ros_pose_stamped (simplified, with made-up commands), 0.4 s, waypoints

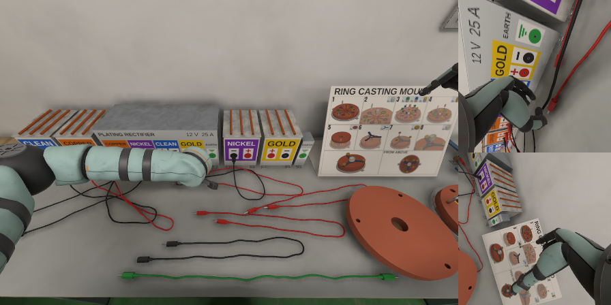R 471 -411 343, 11 -27 -96, 93 36 0, 61, tips 13 -11 103, 13 89 104, 5 37 63. L 527 162 43, -4 47 -88, -100 -9 0, 10, tips 15 -23 91, 15 -55 92, 5 -36 62. Base. Head 0 34. Camera 183 -2 509, 70 0 -72, 0 -100 0
right_pose: {position: {x: 0.4706, y: -0.4106, z: 0.3428}, orientation: {x: 0.558, y: 0.817, z: -0.083, w: 0.122}}
right_gripper: {position: 0.0608}
right_thumb: {thumb_x: 0.0128, thumb_y: -0.0106, thumb_z: 0.1032}
right_index: {index_x: 0.0130, index_y: 0.0889, index_z: 0.1039}
right_middle: {middle_x: 0.0050, middle_y: 0.0368, middle_z: 0.0625}
left_pose: {position: {x: 0.5267, y: 0.1622, z: 0.0433}, orientation: {x: -0.716, y: 0.655, z: 0.178, w: 0.164}}
left_gripper: {position: 0.0096}
left_thumb: {thumb_x: 0.0145, thumb_y: -0.0235, thumb_z: 0.0909}
left_index: {index_x: 0.0147, index_y: -0.0550, index_z: 0.0917}
left_middle: {middle_x: 0.0051, middle_y: -0.0363, middle_z: 0.0620}
base: {forward: 0.0000, left: 0.0000, turn_left: 0.000}
head: {pan: 0.000, tilt: 0.600}

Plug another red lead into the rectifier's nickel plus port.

right_pose: {position: {x: 0.4708, y: -0.4103, z: 0.3427}, orientation: {x: 0.558, y: 0.817, z: -0.083, w: 0.122}}
right_gripper: {position: 0.0605}
right_thumb: {thumb_x: 0.0126, thumb_y: -0.0103, thumb_z: 0.1033}
right_index: {index_x: 0.0134, index_y: 0.0890, index_z: 0.1042}
right_middle: {middle_x: 0.0048, middle_y: 0.0364, middle_z: 0.0632}
left_pose: {position: {x: 0.5257, y: 0.1667, z: -0.0021}, orientation: {x: -0.716, y: 0.655, z: 0.178, w: 0.164}}
left_gripper: {position: 0.0134}
left_thumb: {thumb_x: 0.0136, thumb_y: -0.0209, thumb_z: 0.0909}
left_index: {index_x: 0.0138, index_y: -0.0575, index_z: 0.0917}
left_middle: {middle_x: 0.0048, middle_y: -0.0366, middle_z: 0.0613}
